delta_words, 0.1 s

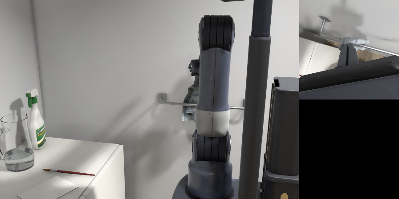R 194 440 1527, -18 80 57, 96 1 28, 2. Camera 1554, 0 32 95, 100 1 0

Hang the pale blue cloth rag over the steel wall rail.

R left 10 down 20 near 37 tipnear 2 close 1
